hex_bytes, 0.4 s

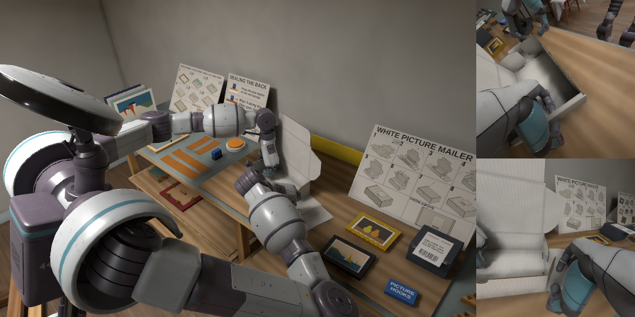R 88 884 955, -2 93 36, 100 0 6, 16, tips 24 32 133, 26 83 135, 8 54 93. L 39 917 1224, -18 91 38, -39 -42 82, 3, tips 26 -40 132, 30 -71 131, 9 -55 79. Base. Camera 938, -5 57 82, 100 9 0

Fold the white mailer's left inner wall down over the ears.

88C7AF8388457F1783E758018348008007BE7FF800800800800800800800800800FFE800800800800800800800800800800800800
